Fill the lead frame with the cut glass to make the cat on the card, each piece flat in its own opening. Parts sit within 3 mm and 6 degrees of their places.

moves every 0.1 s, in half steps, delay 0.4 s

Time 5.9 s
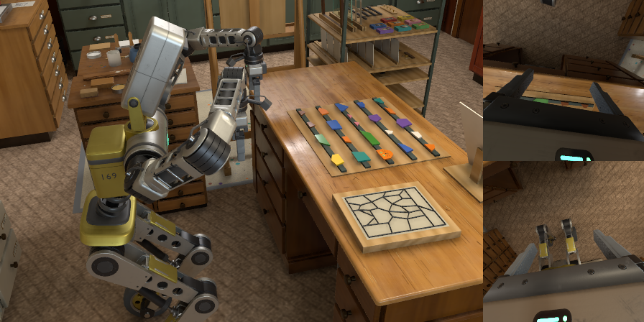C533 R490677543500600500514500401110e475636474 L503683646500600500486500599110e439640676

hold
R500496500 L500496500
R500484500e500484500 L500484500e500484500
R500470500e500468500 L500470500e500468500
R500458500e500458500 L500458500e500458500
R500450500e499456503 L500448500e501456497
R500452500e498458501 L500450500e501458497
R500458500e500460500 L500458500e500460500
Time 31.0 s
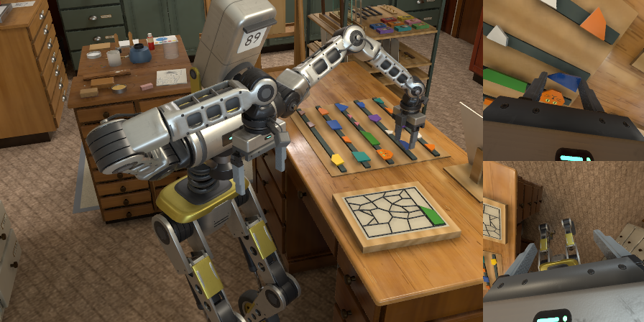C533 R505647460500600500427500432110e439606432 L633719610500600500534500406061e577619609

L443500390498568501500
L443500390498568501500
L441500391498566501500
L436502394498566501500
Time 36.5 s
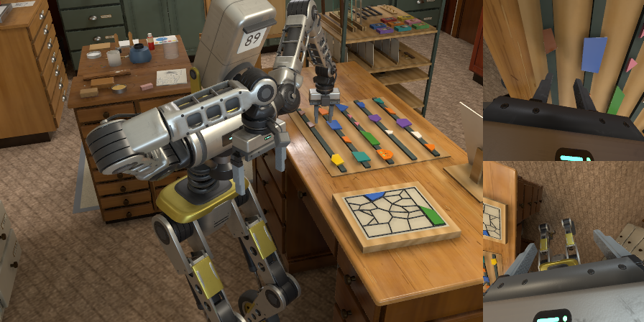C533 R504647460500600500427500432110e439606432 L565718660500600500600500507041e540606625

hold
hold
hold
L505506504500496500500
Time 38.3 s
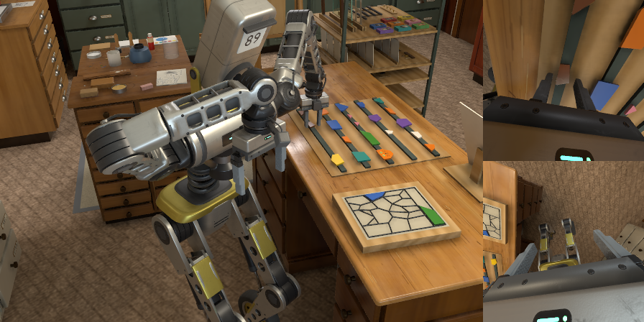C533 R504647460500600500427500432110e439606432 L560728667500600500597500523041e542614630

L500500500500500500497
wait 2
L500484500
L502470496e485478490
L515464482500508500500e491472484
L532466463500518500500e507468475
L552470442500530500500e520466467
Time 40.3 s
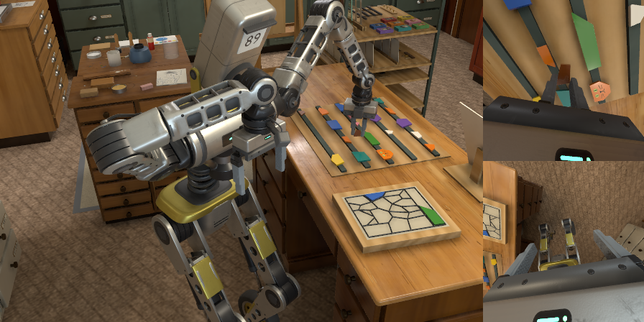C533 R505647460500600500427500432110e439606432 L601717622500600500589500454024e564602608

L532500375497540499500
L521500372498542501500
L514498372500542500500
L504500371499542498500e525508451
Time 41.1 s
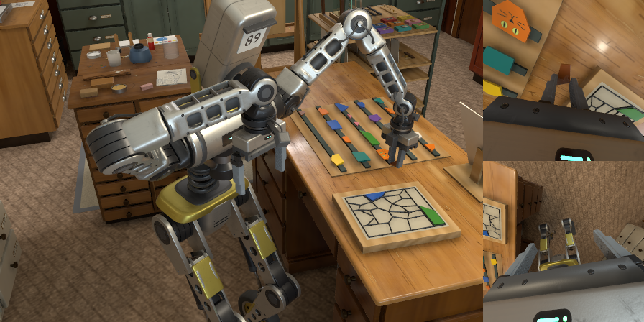C533 R504647460500600500427500432110e439606432 L617717569500600501544501410024e579605586

L490514399499526498500e528536461
L494514425499518498500e522532466
L495512452498510501500e515526482
L499506478e509514495
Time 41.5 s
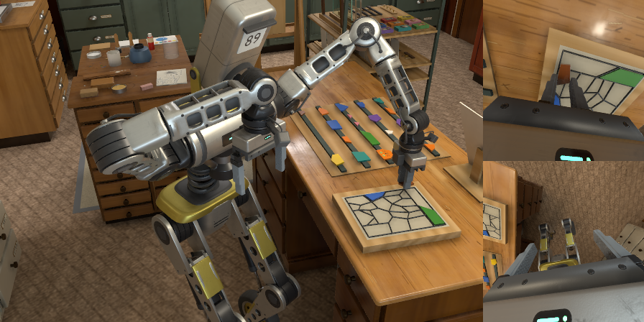C533 R504647460500600500427500432110e439606432 L616718542500600501515501401024e586612579

Le503506501
hold
hold
L500500500
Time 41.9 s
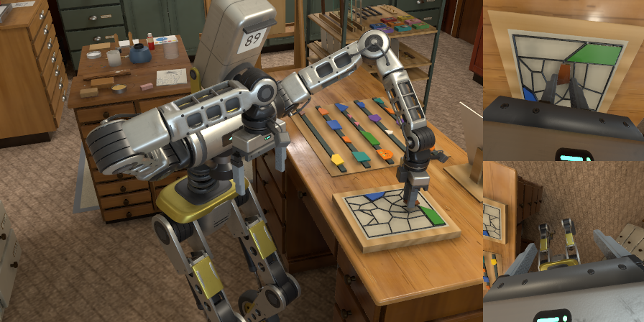C533 R505647460500600500427500432110e439606432 L614721528500600501504501400024e589617574

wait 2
L500506500
L500512500
L500514500
L500512500
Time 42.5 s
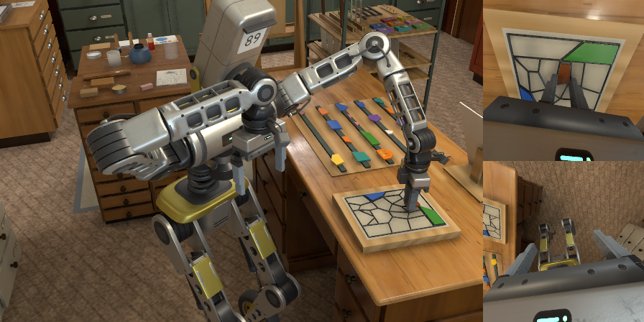C533 R504647460500600500427500432110e439606432 L614721527500600500504500400024e589618574

hold
L500504500500502500505
hold
L500500500499500498500
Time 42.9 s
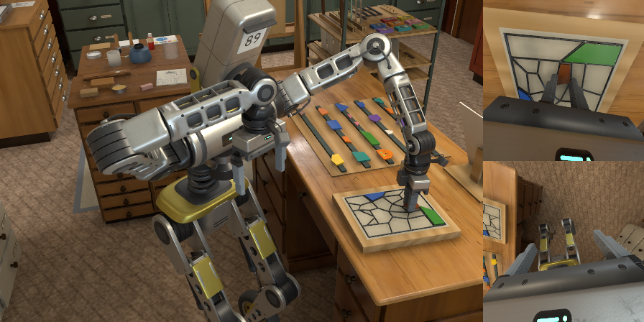C533 R505647460500600500427500432110e439606432 L614724528500600500504500400024e590619573

hold
hold
hold
L500488500
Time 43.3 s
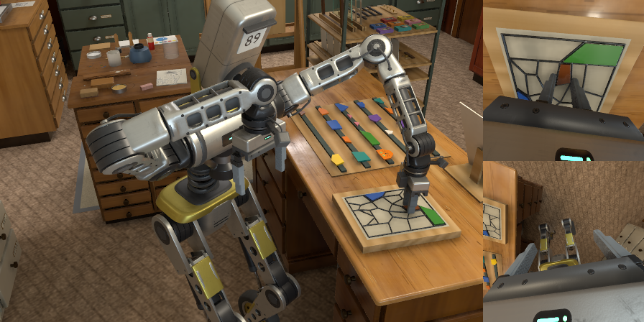C533 R504647460500600500427500432110e439606432 L614724527500600500503500400029e590619573

L500474504500498500500
L502472524500488500500
L506478550500476500508
L508482578500462500500
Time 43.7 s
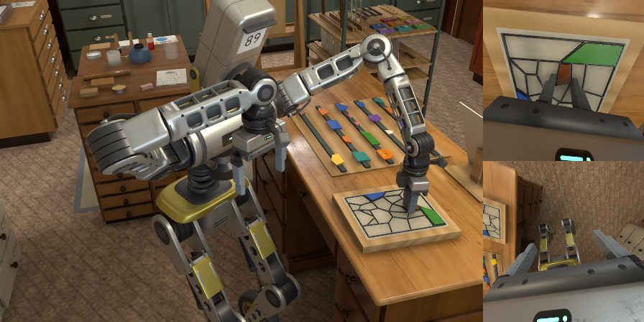C533 R505647460500600500427500432110e439606432 L614723527500600500503500400029e590618573

L510486601500450500500
L510492617501446502500
L511498626501446502500
L511500630502444499500
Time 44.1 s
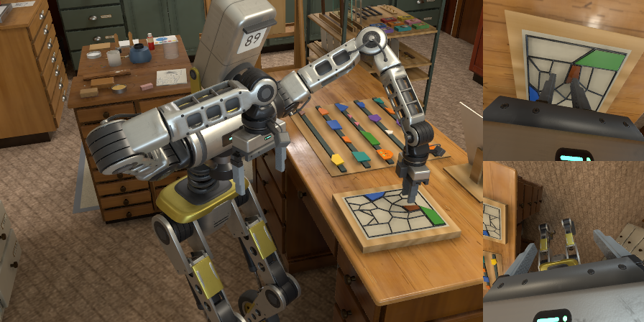C533 R505647460500600500427500432110e439606432 L615718538501600500521500402029e586615583

L505502631502444499500
L495500630503444501500
L488498630503446501500
L478498629502446499500
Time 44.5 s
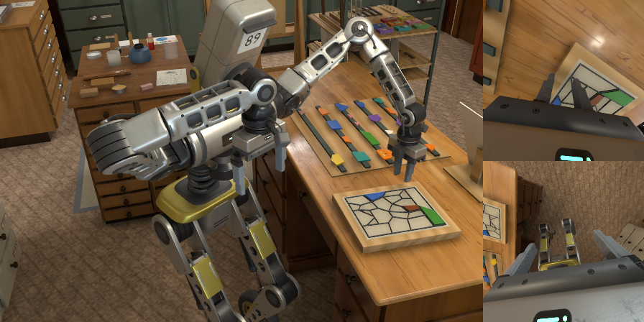C533 R505647460500600500427500432110e439606432 L617717564500600499558499418037e579612599

L469500626500444500500
L458500624500444500500
L450500621503446501500
L440500616503446501500
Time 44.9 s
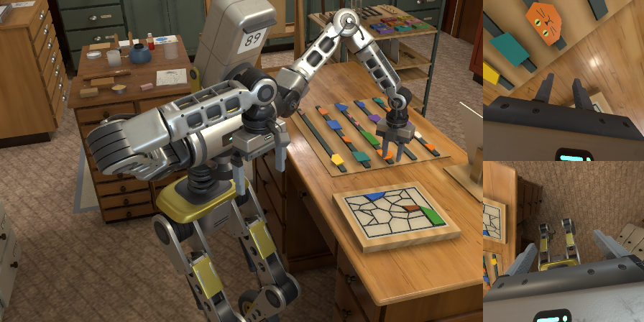C533 R505647460500600500427500432110e439606432 L614717592500600500586500449037e569608608

L436502609500448500500
L435508595500454500500
L442512583503464501500
L455510558503478501500
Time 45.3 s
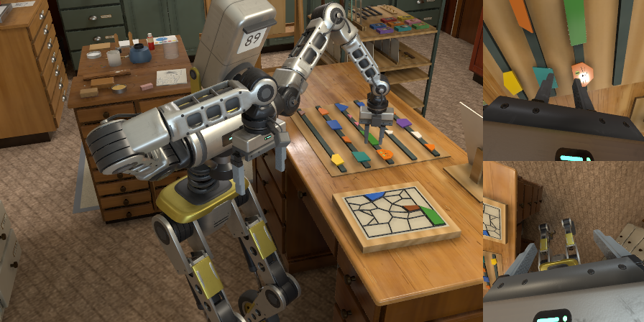C533 R504647460500600500427500432110e439606432 L603717618500600500599500488037e559605614

L471508538501488502500
L486504520
hold
hold
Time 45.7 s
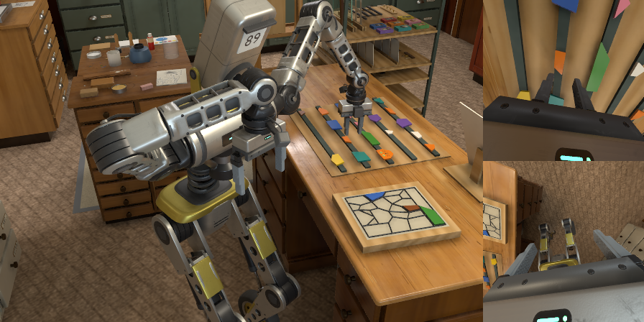C533 R504647460500600500427500432110e439606432 L591719635501600500599499515037e552605619

hold
hold
L500518500
L497534499500498500500
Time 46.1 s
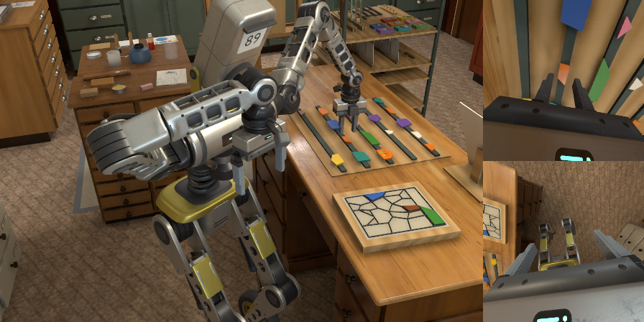C533 R504647460500600500427500432110e439606432 L589720638500600500598500517037e552605620

L497538499
L500532500
L500518500
L501506502
hold
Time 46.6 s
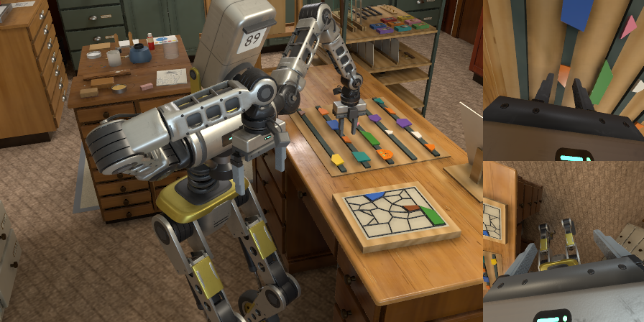C533 R505647460500600500427500432110e439606432 L589724637500600500598500518037e555609621

hold
L501500497500500500480
hold
L500500500
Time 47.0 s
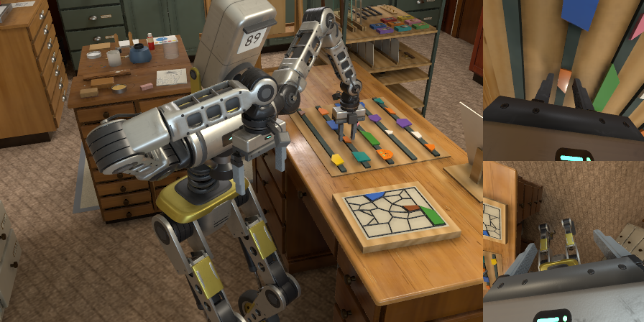C533 R504647460500600500427500432110e439606432 L589728638500600500598500518037e556611622

hold
hold
hold
L500484500e486492504
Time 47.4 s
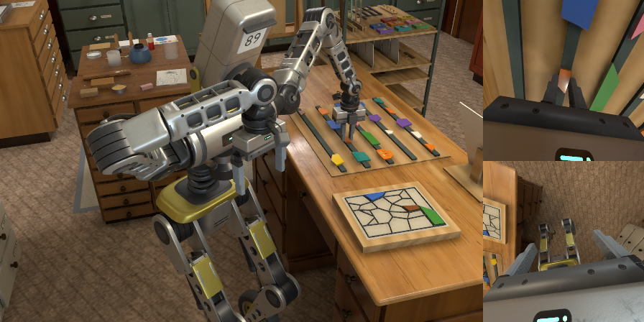C533 R504647460500600500427500432110e439606432 L589728637500600500598500518020e556610622

L502470496500502500500e478482499
L515464482499508498500e489478488
L527466463500518500500e502478480
L545470442500530500500e515482478
L555476424500538500500e523490475
L561486409500542500500e533498474
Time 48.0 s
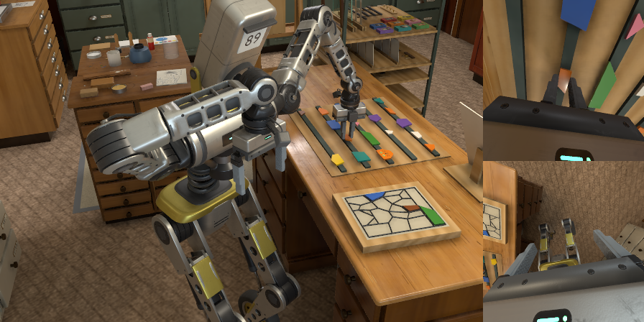C533 R504647460500600500427500432110e439606432 L589724637500600500599500517020e553607621

L562494399500542500500e541506471
L558498392500542500500e544508472
L550500390500542500500e543512470
L541500388500542500500
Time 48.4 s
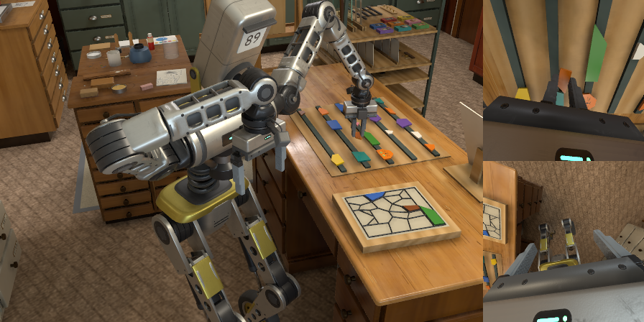C533 R504647460500600500427500432110e439606432 L600718623500600500600500493020e558605615

L534500383497544499500
L526500381497544499500
L519500381500542500500
L510500378500542500500
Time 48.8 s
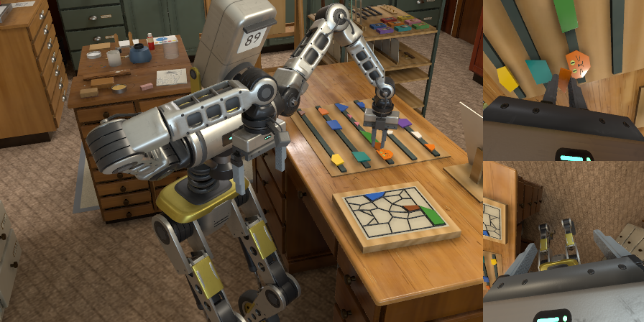C533 R504647460500600500427500432110e439606432 L612717600500600501593501462020e568607608

L505500377497542499500
L500500377497542499500
L500498377498542501500
L502500376499542498500
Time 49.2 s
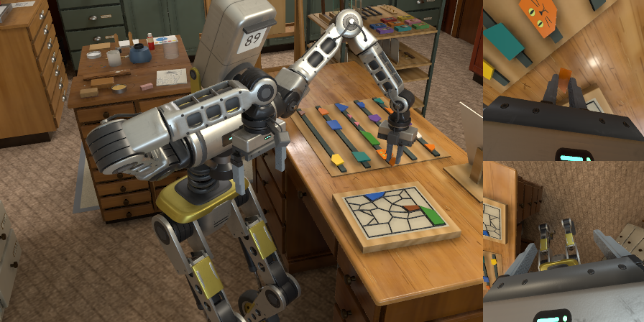C533 R505647460500600500427500432110e439606432 L617717574500600501575501434020e577610600

L501504379497542499500
L499510392498536501500
L501514407498528501500
L501514430497518499500
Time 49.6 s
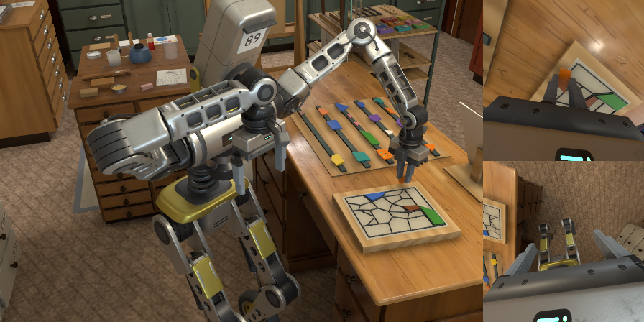C533 R504647460500600500427500432110e439606432 L618717548500600501551501414020e585614587

L501512453497510499500
L500506477
hold
L502498499
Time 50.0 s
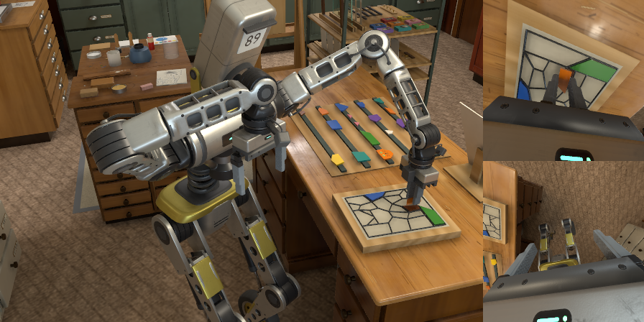C533 R505647460500600500427500432110e439606432 L618720526499600501529501404020e590618571

hold
hold
hold
hold
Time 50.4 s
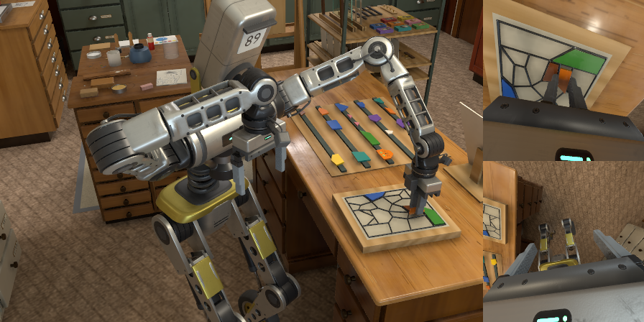C533 R504647460500600500427500432110e439606432 L618721521500600500526500403020e590619569

L500504500
L500510500
L501512502
L501510502
L500506500
L502502499500500500505
hold
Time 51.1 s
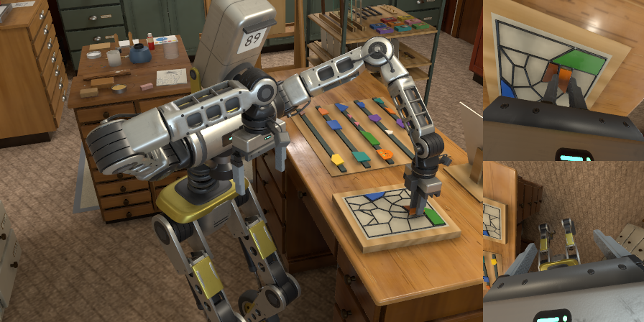C533 R504647460500600500427500432110e439606432 L618722521500600500526500403020e591620568

L500500500
hold
hold
hold
